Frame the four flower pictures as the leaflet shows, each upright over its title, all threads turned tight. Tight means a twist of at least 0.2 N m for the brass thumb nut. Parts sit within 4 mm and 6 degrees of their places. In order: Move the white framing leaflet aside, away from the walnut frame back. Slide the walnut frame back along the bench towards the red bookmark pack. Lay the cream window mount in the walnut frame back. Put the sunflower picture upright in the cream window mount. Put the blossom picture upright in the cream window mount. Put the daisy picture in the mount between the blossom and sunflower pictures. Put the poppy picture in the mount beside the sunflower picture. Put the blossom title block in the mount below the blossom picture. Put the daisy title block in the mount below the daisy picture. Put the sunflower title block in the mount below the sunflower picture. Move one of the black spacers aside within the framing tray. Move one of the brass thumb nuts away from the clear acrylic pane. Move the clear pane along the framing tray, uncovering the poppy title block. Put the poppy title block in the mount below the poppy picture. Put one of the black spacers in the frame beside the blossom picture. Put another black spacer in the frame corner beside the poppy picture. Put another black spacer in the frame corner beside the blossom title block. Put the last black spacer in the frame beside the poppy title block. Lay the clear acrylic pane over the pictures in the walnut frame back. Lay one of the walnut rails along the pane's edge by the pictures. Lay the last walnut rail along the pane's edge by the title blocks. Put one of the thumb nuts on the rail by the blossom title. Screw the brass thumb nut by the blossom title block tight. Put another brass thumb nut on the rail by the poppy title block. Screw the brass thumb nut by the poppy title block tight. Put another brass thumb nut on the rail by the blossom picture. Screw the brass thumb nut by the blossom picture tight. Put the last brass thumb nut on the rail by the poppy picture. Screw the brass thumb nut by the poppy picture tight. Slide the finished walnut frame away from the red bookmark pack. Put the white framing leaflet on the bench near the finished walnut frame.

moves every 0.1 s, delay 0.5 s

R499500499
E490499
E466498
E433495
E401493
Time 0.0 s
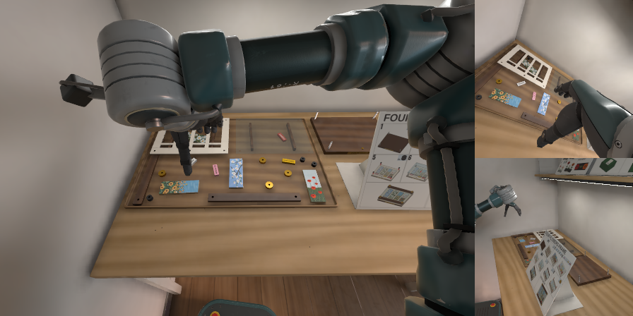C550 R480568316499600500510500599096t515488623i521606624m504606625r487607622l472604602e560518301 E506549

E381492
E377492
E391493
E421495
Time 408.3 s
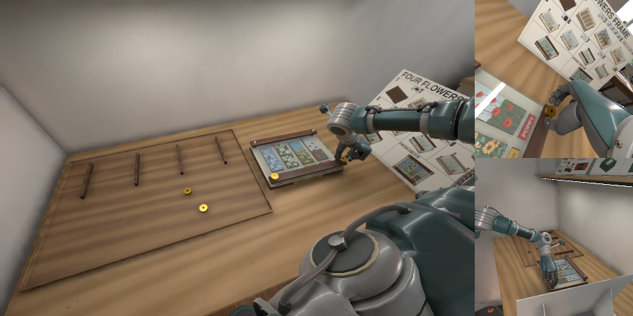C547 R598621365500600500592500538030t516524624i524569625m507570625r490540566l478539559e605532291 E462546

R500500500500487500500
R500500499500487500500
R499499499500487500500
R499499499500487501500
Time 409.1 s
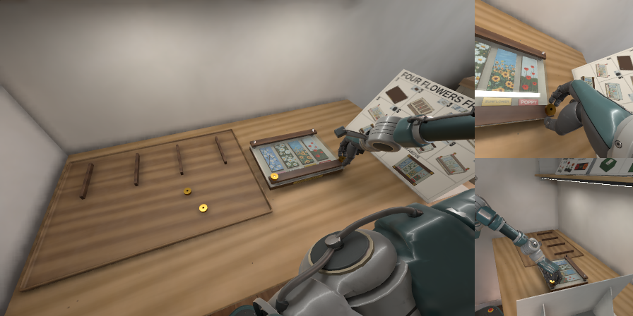C547 R598621365500600500522500598030t516524624i524569625m507570625r490540566l478539559e604518280 E462546

R498500499500481500500
R498500499500481500500
R499500497500481501500
R499500497500481501500
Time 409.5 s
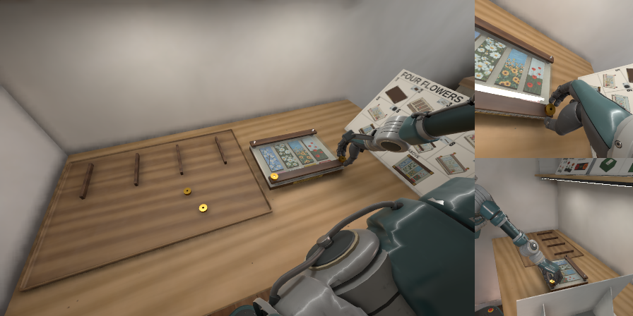C547 R598620365500600500502500600030t516524624i524569625m507570625r490540566l478539559e599512285 E462546

R499499498500472500500
R499499499500456500500
R499500498500444500500
R499501498500441501500
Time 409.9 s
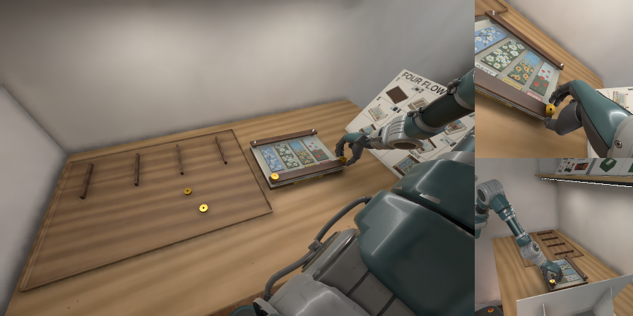C547 R598621365500600500475500597030t516524624i524569625m507570625r490540566l478539559e588506297 E462546

R499500498500440501500
R499499498500440500500
R500499498500441500500e500544521
R500499498500442501500
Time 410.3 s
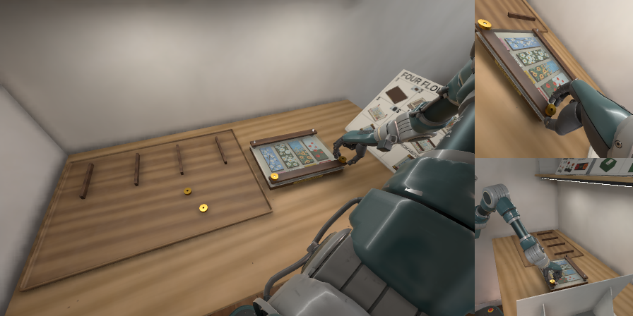C547 R598620365501600500430500571030t516524624i524569625m507570625r490540566l478539559e586511303 E462546

R500499497500442501500
R500498497500442500500e483519521
R499498498500452500500t499505500i500496500m499496500
R497499498500475500500m499491500
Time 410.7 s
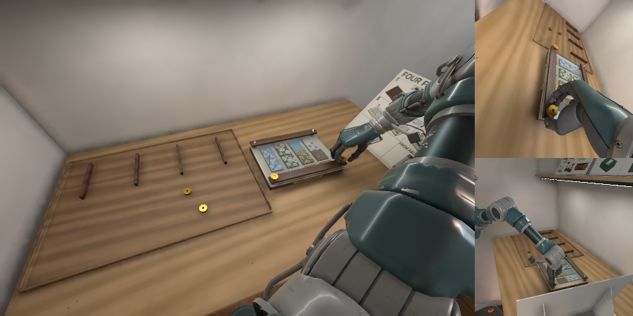C547 R598621365501600501401501490030t516524624i524569625m507570625r490540566l478539559e589526310 E462546

R497499497500493501500t500505500i500496500m500496500
R499499497t500499500i500496500m500496500
R499499498500500500500i500496500m500501500
Rt500502499i500501500
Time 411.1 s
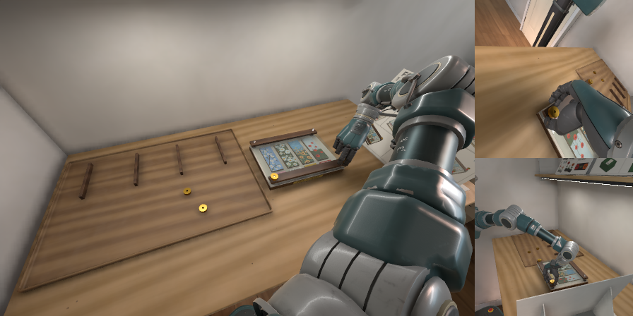C547 R598621364501600500442500419030t516524624i524569625m507570625r490540566l478539559e585537318 E462546

Rt500508498i499500499m500498499r500500499
Rt501513497i499497499m500494498r500500497l501500497
R499499497500511500500t501511497m500495498
R499499497501534500500t500510498m500495498r500500497
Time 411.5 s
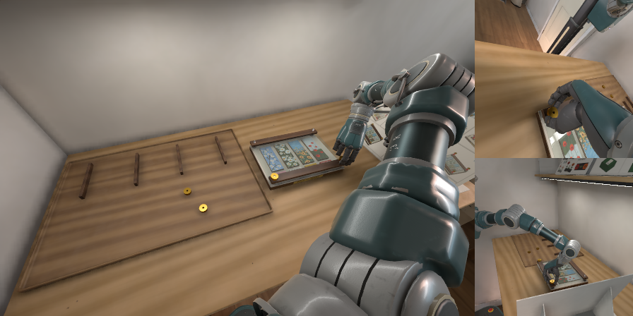C547 R598621364500600500453500412022t515526625i524564625m506564625r490540566l478539559e582537320 E462546

R498499497501551500500m500494498r500500497l501501498
R498499497500556500500l501501498
R498499498500556500500t501509497i500498499m499492497r500500497l500500498e509477484
R498500499500557499500t501510497i500497499m499491497l500500498
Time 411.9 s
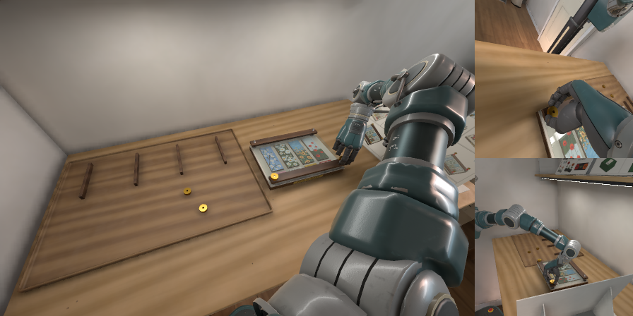C547 R598621365500600500451500413019t516529624i523561624m506565625r490540564l479539558e582537320 E462546

R499499500500559499500t501511497r500501497l500500498
R500499501501560500500l500501498
R501499501501560499500i499497499r500501498l500501498
R502499501501560499500t499510497r500501498e495470482
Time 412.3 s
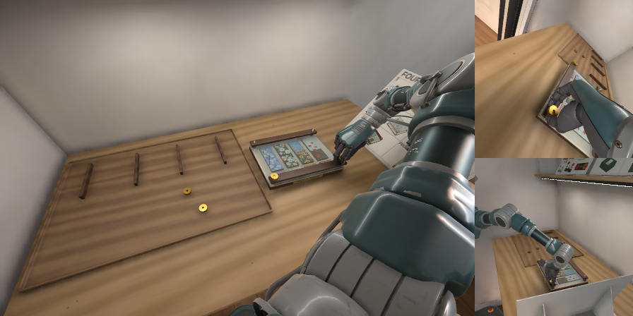C547 R598621365500600500406500467017t515531624i523561624m507565625r490540561l479540555e589534314 E462546

R503500501501555499500
R503500501500540498500
R503500500500527498500t497509498i499495499r499502499l500501500
R504500501500521499500
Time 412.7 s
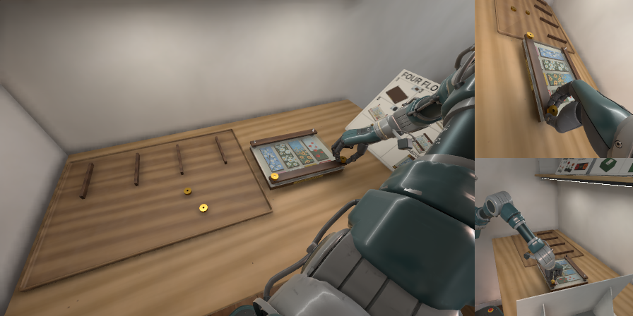C547 R597621365499600500414500551016t517532624i524561624m506565625r490541558l478541552e589519306 E462546

R504500501500520499500
R504500501501520498500
R503500499500519498500
R502500499500515499500t496511497i498494498m500494498
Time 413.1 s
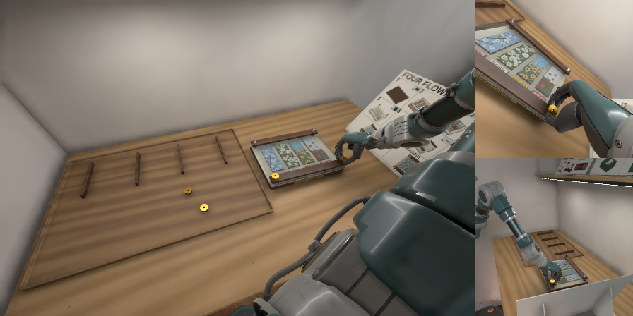C547 R598621365499600500468500595016t518532624i524562625m506565625r490542556l478541551e588508299 E462546

R501501499500513498500
R501501500500513498500e519522484
R502500500500513498500
R503500500500513498500
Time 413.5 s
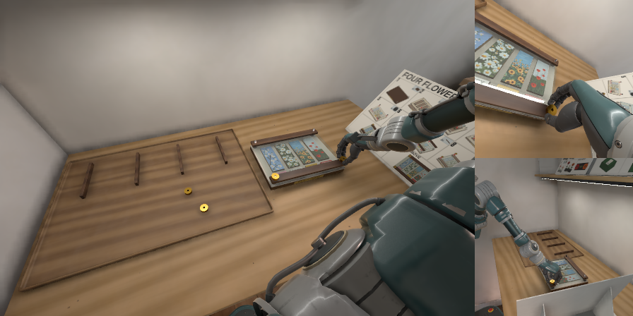C547 R598620365499600500499500600017t517531624i524563625m506564625r489543556l478542551e593508291 E462546

R503500500500513499500
R503500500500514499500
R503500500500516498500
R503501499500530498500
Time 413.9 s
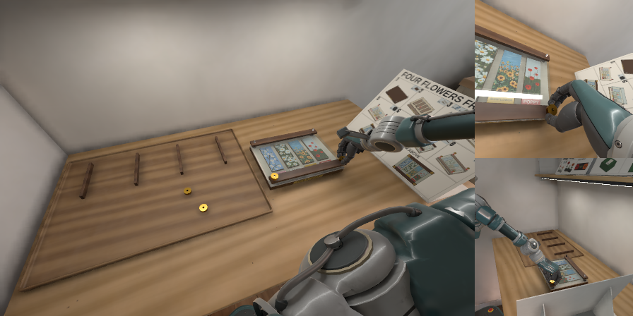C547 R598620365499600500520500598017t516532624i524563625m506565625r489543556l478542551e604517280 E462546

R503501500500547498500
R503501500499557498500
R503500499499560498500
R503500498499560498500
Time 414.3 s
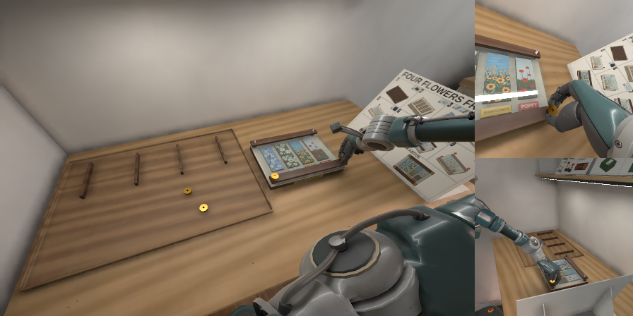C547 R598620365499600500541501591017t516532624i524563625m506565625r489543556l478542551e607521278 E462546

R502500498500560499500
R501500498500560499500
R500500498499558499500t499510497i500496499m500496498
R500500498499538499500t500504499i500499500m500498500
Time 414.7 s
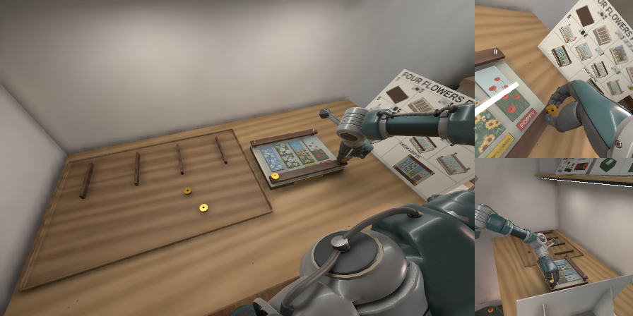C547 R598620365499600500590501544017t516531624i523562625m506564625r489543556l478542551e607529286 E462546

R499500498499515499500t501500500i500501500m500501500
Rt501499500i500502500m500501500
Rt500499500i500502500m500502500
Rt499499500i500502500m500503500
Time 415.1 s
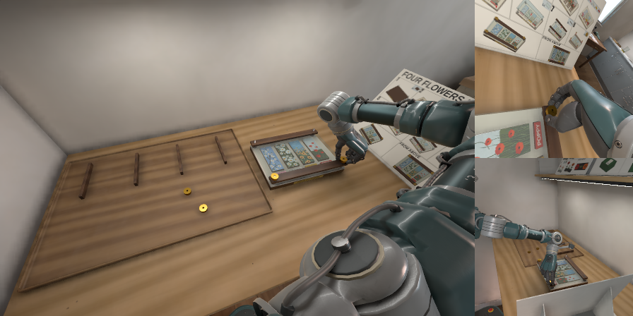C547 R598620364499600501591501458017t515530625i523561624m506563625r489543556l478542551e603543299 E462546

Rt499496500i500505500m500505500r500499501l500500501
Rt499496499i500505500r500498504l501498503
Rt499498499r500499503l501497504
Rm500501500r500499506l500499504
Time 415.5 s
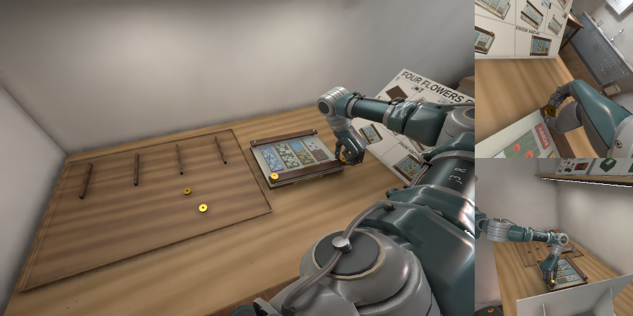C547 R598620364500600499578500438022t516527625i524563625m506564625r489543556l478542551e600548304 E462546

Rl500500503
Rr500500503l500500503
Ri500501500r500500502
Rr500500502
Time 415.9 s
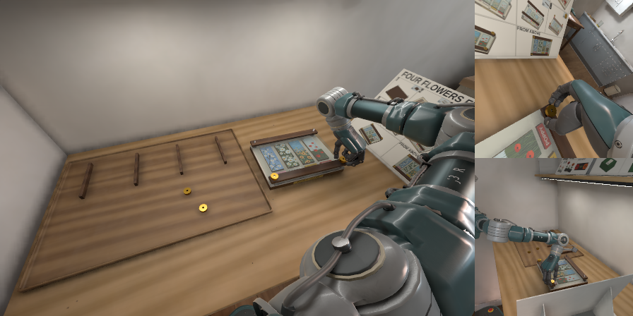C547 R598621364500600499579499438030t515523624i524568625m506569625r490542558l478541553e600549304 E462546

Rl501500501
hold
Rr500499501
R501499499501489500500l500499501
R501498498501466501500
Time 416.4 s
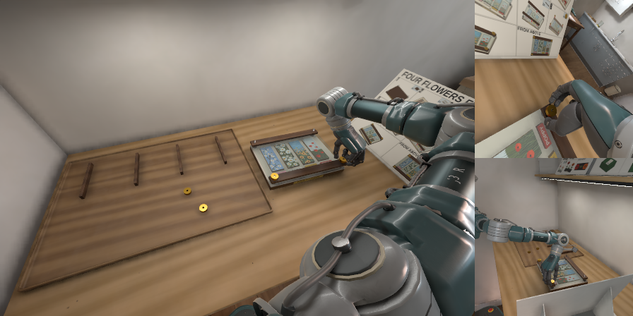C547 R598621364500600500579500438031t515524624i524570625m506570625r490541564l478540558e600549305 E462546

R501498497500448501500
R501498497500441500500e513466469
R500499498500440500500
R499499499500440501500
R499500499500440501500
R499499499501440501500
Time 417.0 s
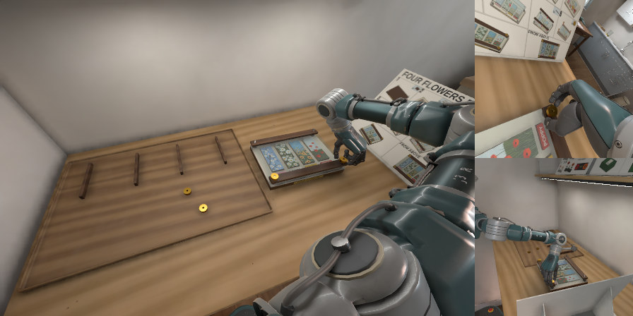C547 R598621364500600500590500457031t515523624i524570625m506570625r490540566l478539559e602545301 E462546

R500499499501449501500
R500498499501468501500
R500499500501483501500
R499499500501489501500
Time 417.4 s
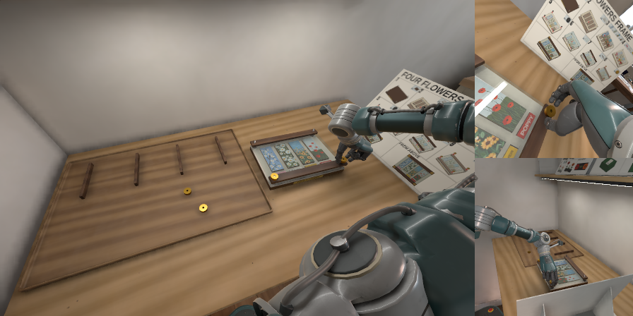C547 R599621365500600499591500542031t515523624i524570625m506570625r490540566l478539559e606530288 E462546

R500499500501489500500
R500500499500489500500
R500500499500489500500
R499499500500489500500
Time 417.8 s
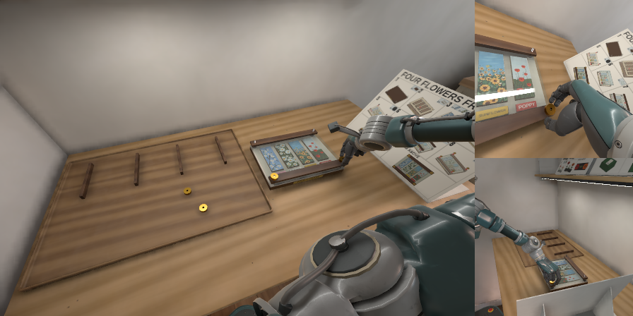C547 R599621365501600499544500590031t515523624i524570625m506570625r490540566l478539559e606521279 E462546

R499499499500489500500e492492509
R500500499500490500500
R500499499501490500500
R500499499501488500500e462474541
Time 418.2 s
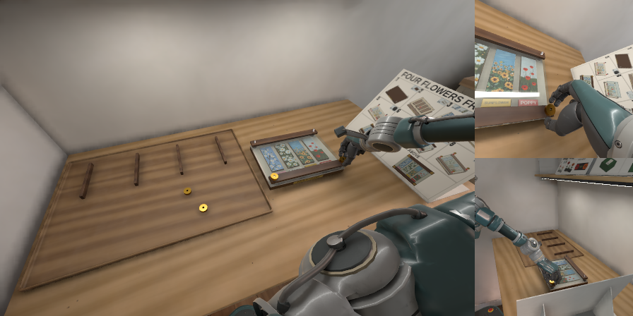C547 R599621365500600500524500597031t515523624i524570625m506570625r490540566l478539559e605518279 E462546

R499500499501486500500
R497501499500484501500
R498500498500484501500
R500500497499484500500
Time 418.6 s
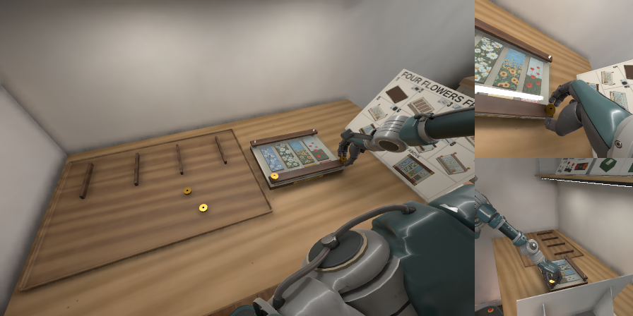C547 R599620365500600500508500600031t515523624i524570625m506570625r490540566l478539559e601514282 E462546

R500500498500485500500
R499500498500485500500
R499499498500479500500
R499499499500463500500
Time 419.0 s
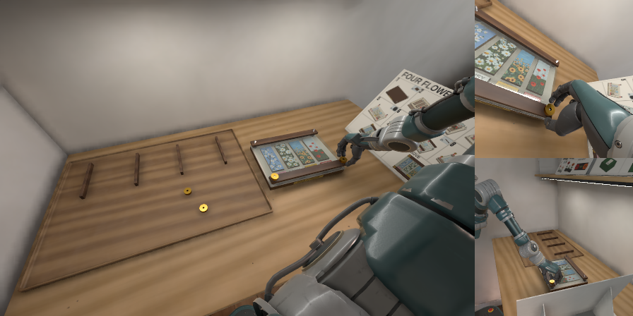C547 R599620365500600501488499599031t515523624i524570625m506570625r490540566l478539559e589506295 E462546

R499499499500448501500
R499500498500441501500
R500500497500440501500
R499500497500440500500e505543521
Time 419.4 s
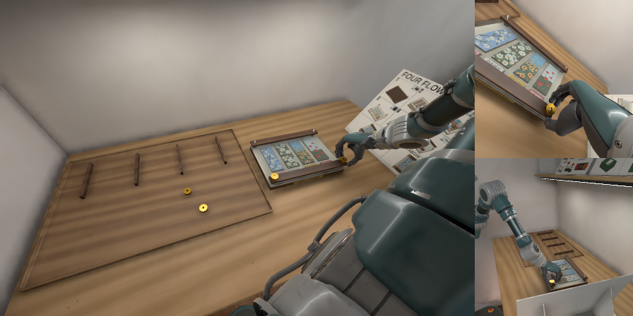C547 R598621365500600500465500594031t515523624i524570625m506570625r490540566l478539559e586507300 E462546

R499499498500440500500
R499499498500440500500
R500499498500441500500e493534519
R501499498500441500500
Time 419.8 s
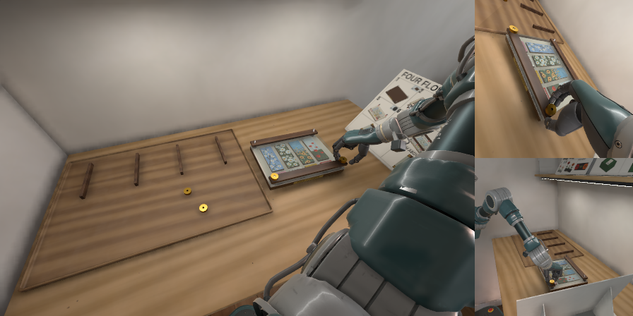C547 R598620365500600501413500550031t515523624i524570625m506570625r490540566l478539559e587516306 E462546

R499499498500448501500t500503500i500498500m500496500e480511520
R498499498500469501500t500508500i500492500m500495500
Rt500509500i500491500m500495500
R499499498500499500500t500503500i500496500m500495500
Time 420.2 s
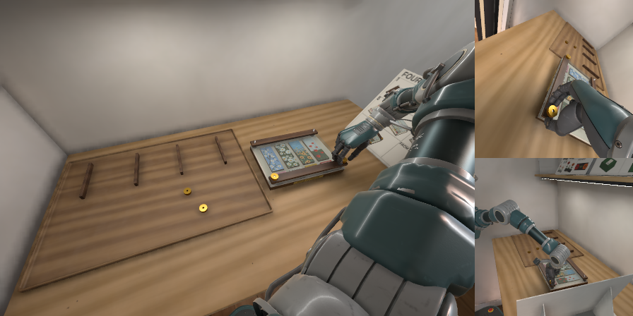C547 R598621364500600500407501464031t515523624i524570625m506570625r490540566l478539559e588532314 E462546

Rt500500499i500501500m500499500
Rt501504499i500501500m500498499r500500499l501500499
Rt501508498i499498499m500497498r500500497l501501497
R499499497t500506499i499498500
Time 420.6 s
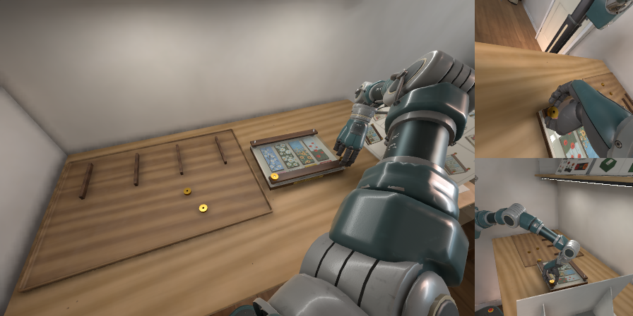C547 R598621364500600500452500412025t515527624i524567625m506566625r490540566l478539559e581535320 E462546

R499499497500507500500r500500497l501500497
R499499497500529500500r500500497l500500498
R499499497501550500500t500506499i500499500m499496499l500500498
R498499497501559500500t501507499r500501497l500501498
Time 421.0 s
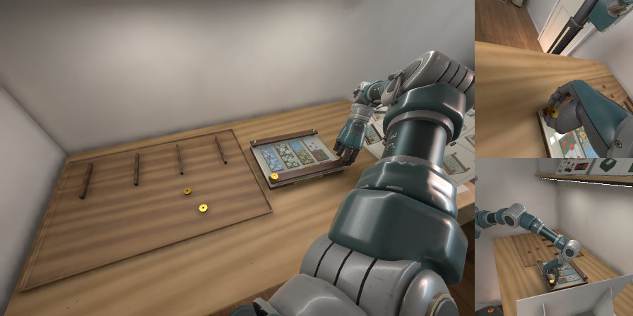C547 R598621364500600500453500412020t515528624i524563625m506565626r490540566l478539559e581536321 E462546

R498499498500560500500t502507498i500497499m500494498l501501498
R499500499500560500500t502508498m500493498r500501497l501501498e505472484
R500500500500560499500t501510497i500496498m500492497l500501498
R501499500500560499500t500511497m499492497r500501498
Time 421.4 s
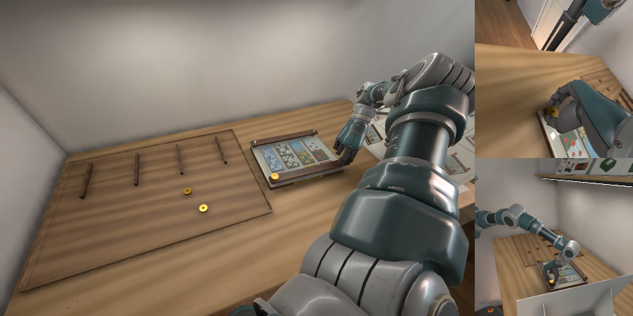C547 R598621364500600500438500422018t515530624i523562625m507565625r490540562l479539555e583537319 E462546

R501499501501560499500i499495499m499491497
R502499501501560499500i499495499r500501499
R503499501501555499500r500501499e497476483
R503500500500539498500t498510497i499494498l500501499
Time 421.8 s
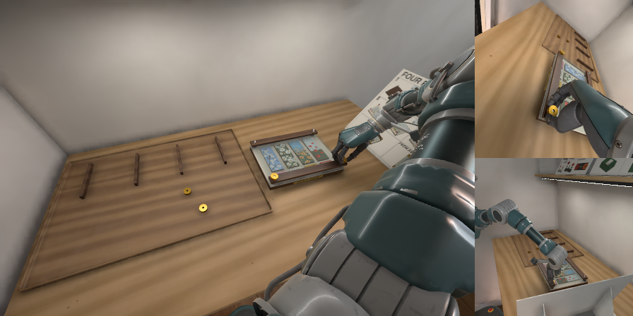C547 R598621364499600500400499498017t516531624i523561625m507565625r490541559l479541553e589527311 E462546

R503500500500524498500
R503500500500518499500
R503500500500517499500
R503500500500516498500
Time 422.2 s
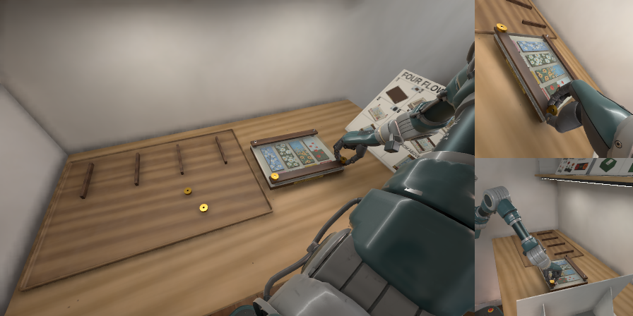C547 R598621365499600500436499577016t517532624i524562625m506565625r490542557l478541552e588512303 E462546

R504499500501516498500
R504500499500515498500t496511497
R503500499500512499500
R502501499500510499500
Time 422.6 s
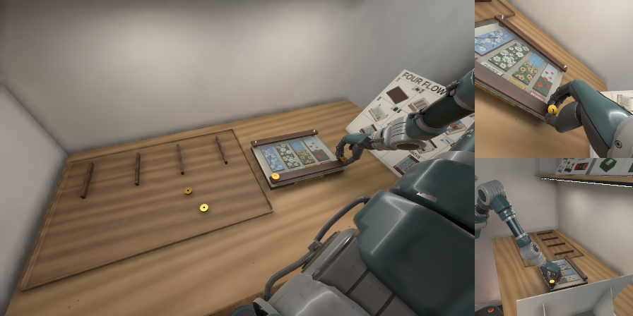C547 R598621365499600500477500597016t517532624i524562625m506564625r490543556l478542551e588507298 E462546

R502501499500509498500
R502500499500508498500
R503500499500508498500
R503501499500509498500
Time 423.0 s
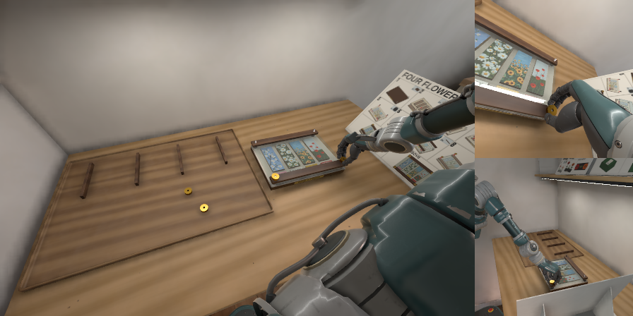C547 R598621365499600500501500600016t518531624i524562625m506564625r490543556l478542551e596509288 E462546

R503501499500509498500
R503500499500509499500t496510497m500492497
R503500499500509499500
R503500499500508498500
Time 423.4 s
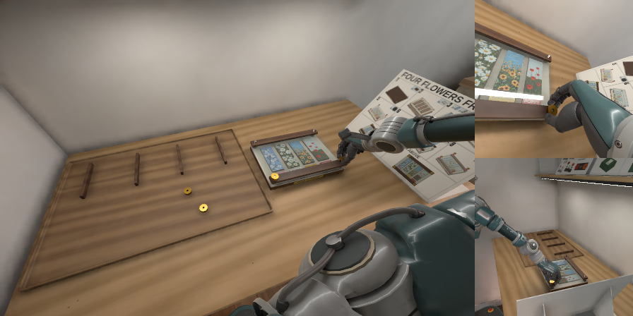C547 R598621365499600500516500599016t517532624i524562625m506564625r490543556l478542551e606519278 E462546

R503500499500508498500
R503500499500510499500
R503501499500524499500
R504501499499544498500e498516523
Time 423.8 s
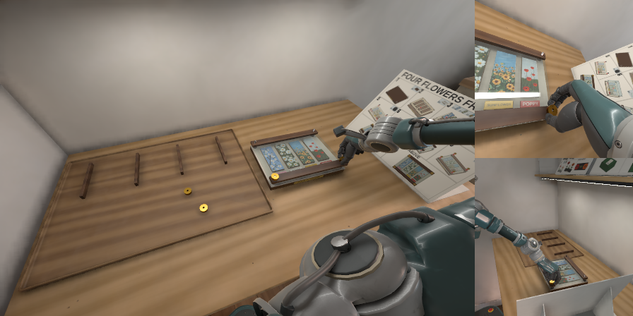C547 R598621365499600500530500595016t516532624i524561625m506564625r490543556l478542551e608522277 E462546

R504500499499556498500
R503501498499559498500
R503500498499560498500
R502500497499560498500
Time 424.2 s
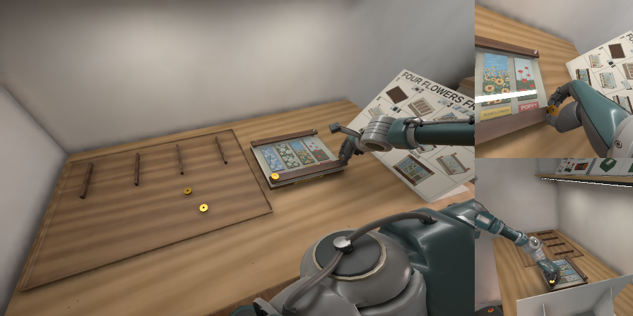C547 R598621365499600500543500590016t516532624i524561625m506565625r490543556l478542551e609524277 E462546

R501500497499560499500
R500500497500559499500i499497499m500494498
R499500497499543499500t499505499i500499500m500498499
R499500498499519499500t501500500i500501500m500501500
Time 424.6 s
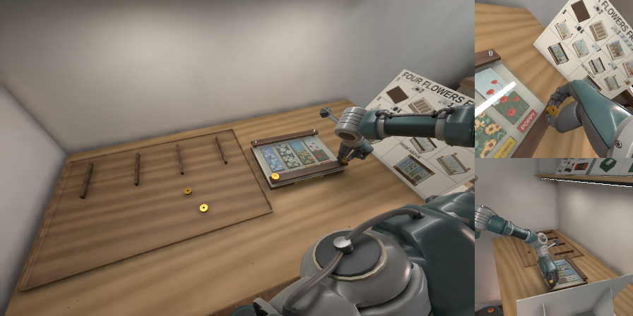C547 R598621365499600501593501538016t516531624i524561624m506564625r490543556l478542551e607533288 E462546

Rt500499500i500501500
Rt500499500i500502500m500502500
Rt499499500i500502500m500502500
Rt499497500i500503500m500504500
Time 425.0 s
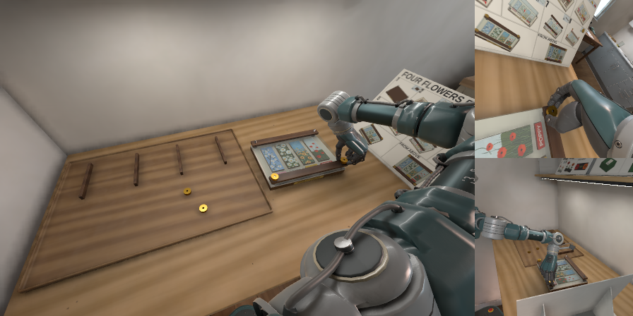C547 R599621364499600501588501452017t515530624i524560624m506563625r490543556l478542551e602546301 E462546

Rt499496499i500506500m500504500r500500503l500498503
Rr500499504l501497505
Rt500499500r500498507l500499503
Rr500499504l501499505
